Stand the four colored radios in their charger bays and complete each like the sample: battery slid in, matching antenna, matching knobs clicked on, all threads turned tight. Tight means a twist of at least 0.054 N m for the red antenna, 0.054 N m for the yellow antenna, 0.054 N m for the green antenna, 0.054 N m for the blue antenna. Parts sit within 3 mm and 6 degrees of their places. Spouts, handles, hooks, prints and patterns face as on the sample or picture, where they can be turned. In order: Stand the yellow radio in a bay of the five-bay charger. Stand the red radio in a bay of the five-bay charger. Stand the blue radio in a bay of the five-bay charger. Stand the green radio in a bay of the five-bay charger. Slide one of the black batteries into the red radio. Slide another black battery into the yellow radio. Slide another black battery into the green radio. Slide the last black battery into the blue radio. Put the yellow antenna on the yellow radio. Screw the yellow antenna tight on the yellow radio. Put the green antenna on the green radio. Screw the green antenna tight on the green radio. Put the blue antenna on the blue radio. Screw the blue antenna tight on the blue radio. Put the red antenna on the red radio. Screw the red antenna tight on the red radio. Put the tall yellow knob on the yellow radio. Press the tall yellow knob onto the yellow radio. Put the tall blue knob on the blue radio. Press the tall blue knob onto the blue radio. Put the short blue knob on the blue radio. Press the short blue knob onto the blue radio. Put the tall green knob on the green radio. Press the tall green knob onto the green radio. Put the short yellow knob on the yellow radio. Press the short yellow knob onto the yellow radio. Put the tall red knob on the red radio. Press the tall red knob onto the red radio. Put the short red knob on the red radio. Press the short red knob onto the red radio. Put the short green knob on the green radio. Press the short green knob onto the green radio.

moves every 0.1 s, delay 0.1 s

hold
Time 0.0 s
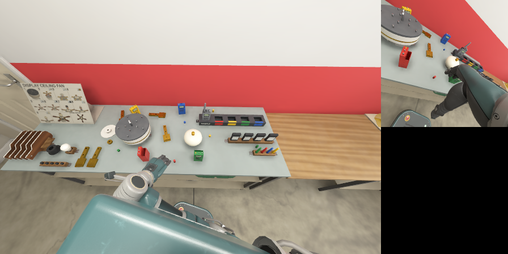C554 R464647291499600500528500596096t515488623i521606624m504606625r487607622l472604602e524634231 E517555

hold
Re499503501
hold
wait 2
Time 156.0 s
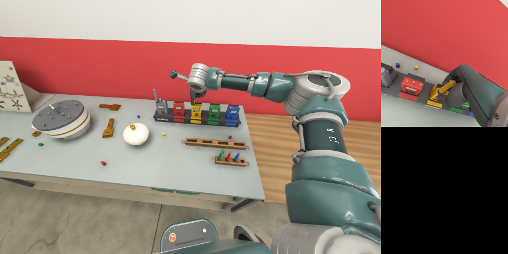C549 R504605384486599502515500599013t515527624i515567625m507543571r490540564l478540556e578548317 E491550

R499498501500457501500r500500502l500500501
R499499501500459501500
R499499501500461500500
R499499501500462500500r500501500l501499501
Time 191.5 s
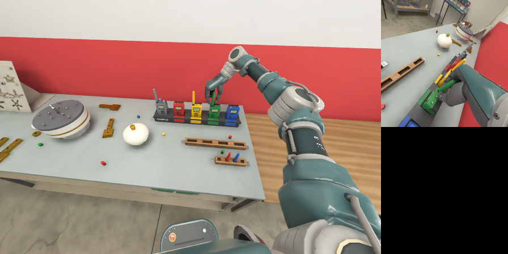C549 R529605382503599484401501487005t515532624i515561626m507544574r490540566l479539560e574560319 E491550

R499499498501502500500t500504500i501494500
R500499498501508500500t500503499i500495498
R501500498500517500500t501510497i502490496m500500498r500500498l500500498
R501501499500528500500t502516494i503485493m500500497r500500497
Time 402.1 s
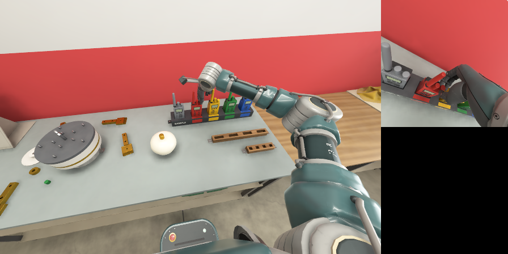C549 R515607386500600500498500600005t515536624i525558625m506554624r490543556l478542551e585563313 E491550

Rt503515495i497489496m500497499
hold
hold
R499499498
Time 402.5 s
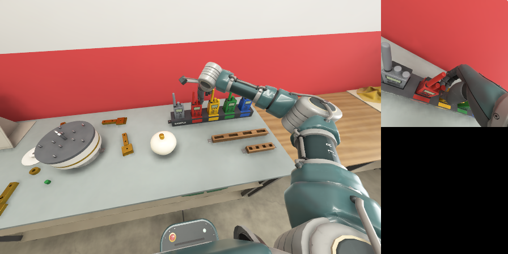C549 R515607386500600500498500600005t514536624i524558625m506554624r490543556l478542551e585563314 E491550

R499495498
R499492498
R499490498t504510497i498490497m501500500
hold
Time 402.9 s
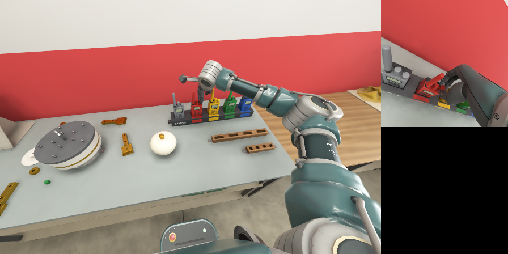C549 R515606386500600500498500600005t514536624i524559625m506554624r490543556l478542551e585562313 E491550

R499497499t503510497
Rm500499500
hold
hold
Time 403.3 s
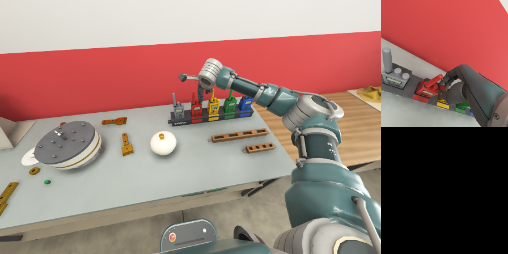C549 R515604386500600500498500600006t516536624i524559626m507554625r490543556l478542551e585562313 E491550

R499503498
R498507498501500500500
R499509498
R499508499
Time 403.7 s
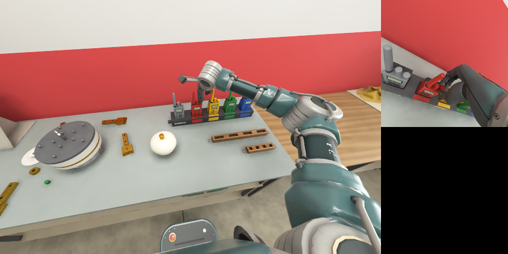C549 R514606385500600500498500600006t516536624i524559626m507554625r490543556l478542551e585563313 E491550

hold
Rt501510497
hold
hold
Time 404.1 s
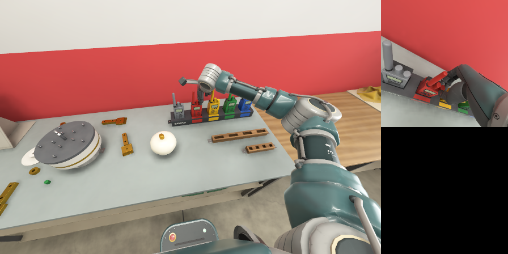C549 R514608385500600500498500600006t516536624i524559626m507554625r490543556l478542551e585564313 E491550

hold
R499502499
R499503499
R499503499
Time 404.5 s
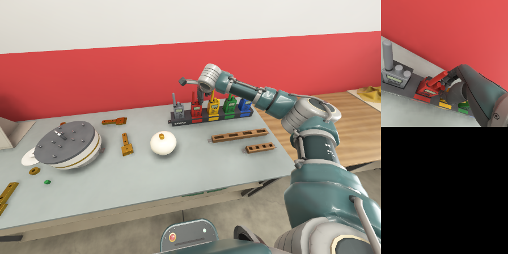C549 R514608386500600500498500600006t515536624i524559626m507554625r490543556l478542551e585564313 E491550

Re501496500
Rt502512496
Rt502513496i498489496m499498499
Rt502510497i499491497
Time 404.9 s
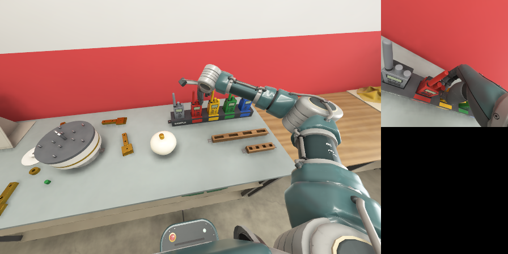C549 R514608386500600501498499600005t515536624i524559626m506554625r490543556l478542551e585563313 E491550

Rt501503499i500497499m500499500
Rt501499500i500501500m501501500
Rt501499500i499502500m501502500
R499500498t500498500i499502500m500503500
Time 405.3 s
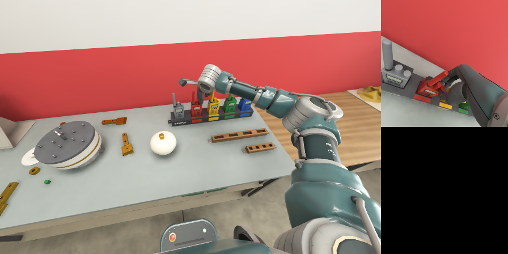C549 R514608386500600501498499600008t515534624i524559626m506554625r490543556l478542551e585563313 E491550

R499496498t500498500i499502500m500503500
R499492498t500495500i500505500m500509501r500499501l500499501
R499489499t500494500i500507500m500512501r500497503l500500503
R500489499i500504500m500508501r500498506l500499503
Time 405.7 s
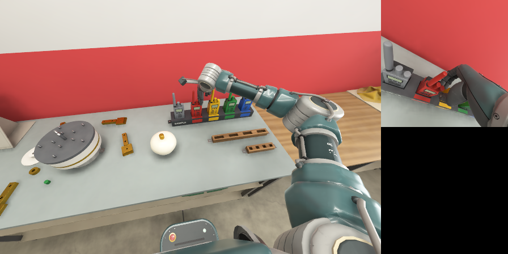C549 R514607385500600500498500600017t515530624i523564626m506561625r490542556l478541552e585562313 E491550

R500489501m500503500l501497504
R499490503498501499500r500500503l501498505
R498493508496500498500r500500502l500500503
R498497512495500498500r500500502l500500503
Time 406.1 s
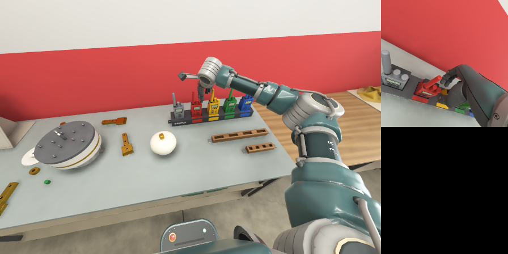C549 R514603386500600499499501600024t515527624i523567626m506567625r490540562l479539556e584561314 E491550

R499501512495500498500r500500502
R500503509496500498500r500500502
R500506505r500500502
R500508501499500499500
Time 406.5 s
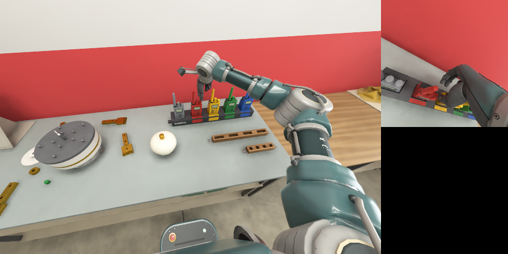C549 R515604391503600492499508600024t515527624i523567626m506566625r490540565l478539559e578559317 E491550

R500510499
R500510498
R500514498t501501500
R501517499
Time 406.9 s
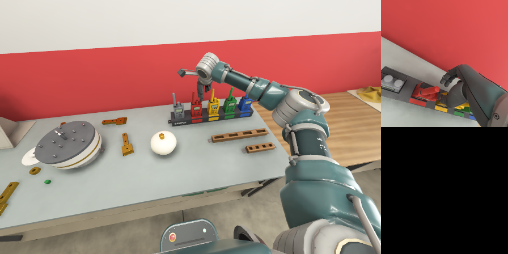C549 R515605392504600491498509600024t514527624i523567626m506566625r490540566l478539559e578561318 E491550

R501520499
R501522498t502501501
R502524498t503502501
R502526498
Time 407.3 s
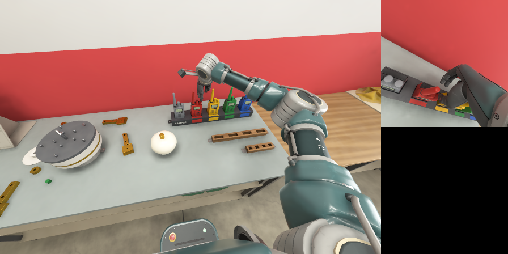C549 R514606393503600491498509600024t513527624i523567626m506566625r490540566l478539559e577561319 E491550

R502527498t504501501
hold
R502527499t505501501
hold
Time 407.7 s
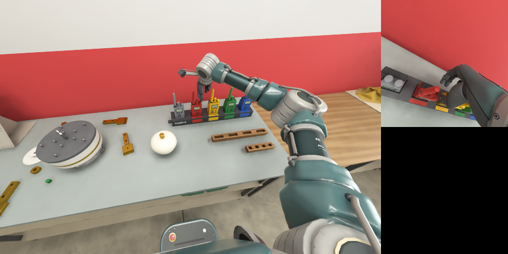C549 R515606394502600491498509600024t513527624i523567626m506566625r490540566l478539559e577562320 E491550

R502525499t505499502i500501500m500501500
R501515498t505499502
R500503498m500501500
R499487498t505499501e504490499
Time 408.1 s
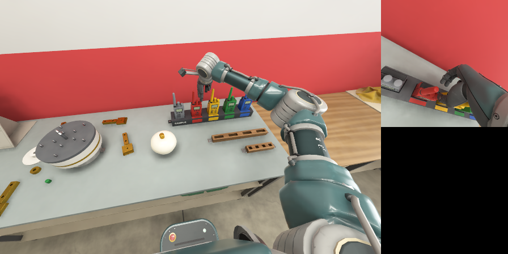C549 R515605393503599490498510599025t515527625i523567626m506567625r490540566l478539559e577561319 E491550

R497469498
R498454497t499499499
R498452496t496500499
R499457497
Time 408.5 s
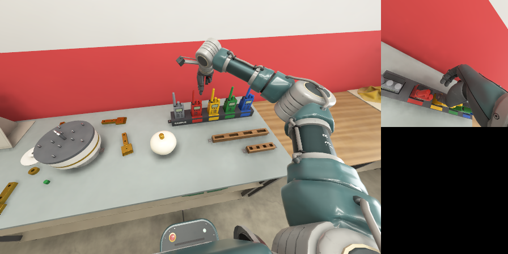C549 R515592392504599491499509600026t518526625i523568626m506568625r490540566l478539559e577555318 E491550

R499464499
R499479499
hold
hold
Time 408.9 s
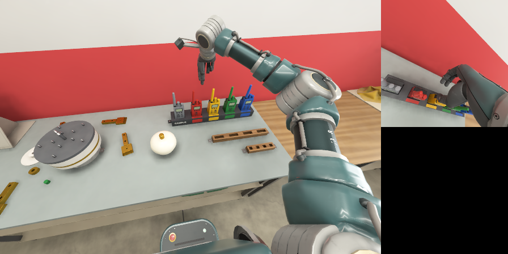C549 R514580392504600491499509600026t515526625i523568626m506568625r490540566l478539559e575549319 E491550

hold
hold
hold
R499500498
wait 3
B500504503
B502515513
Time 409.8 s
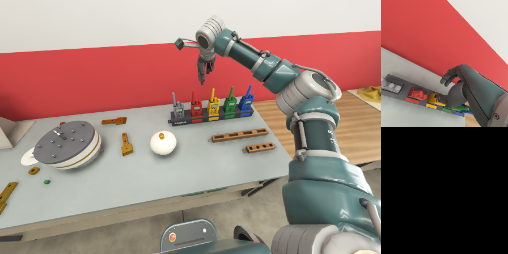C549 R514580391504600491499509600026t515526625i523568626m506568625r490540566l478539559e575549318 E491550

B503530527
R494500499500500500500 B504545540
B504555549
B505559552
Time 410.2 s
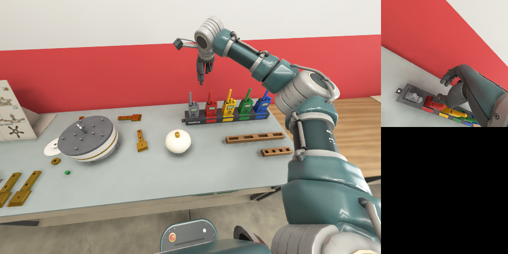C549 R513580391503600491499509600026t515526625i523568626m506568625r490540566l478539559e578549317 E491550

B504557551
R504499498 B503550545
B503539535
B502524522
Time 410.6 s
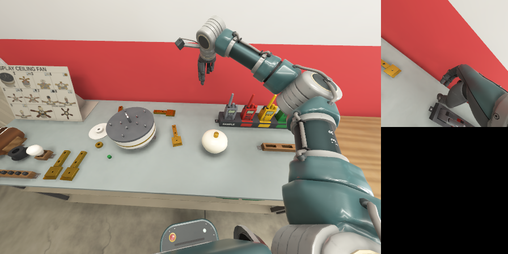C549 R515580391504600491499509600026t515526625i523568626m506568625r490540566l479539559e581549317 E491550

B501509509
hold
hold
hold
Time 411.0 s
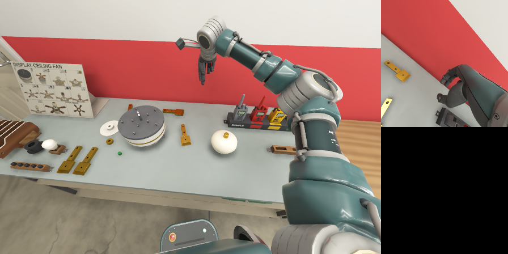C549 R515580391504600491499509600026t515526625i523568626m506568625r490540566l479539559e576549318 E491550

hold
hold
hold
hold
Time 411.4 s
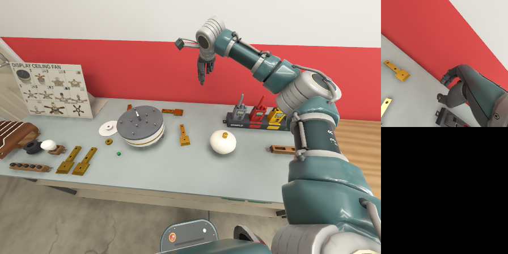C549 R514580391504600491499509600026t515526625i523568626m506568625r490540566l479539559e576549318 E491550

hold
hold
R499497499
R498486498500498500500
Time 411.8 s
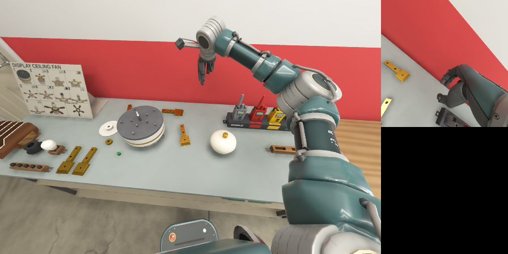C549 R515580391504600491499509600026t515526625i523568626m506568625r490540566l479539559e576549318 E491550

R497472497501495500500
R492456494501493499500
R486446490501491499500
R474444483501489499500
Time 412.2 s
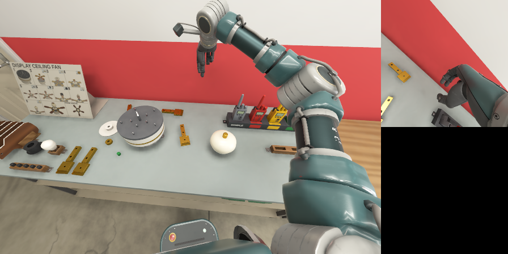C549 R513566390505600492491508599026t515526625i523568626m506568625r490540566l479539559e574545319 E491550

R464449476501488499500e480473502
R453462469501488499500e476476503
R447475465501489499500
R443488463501489499500
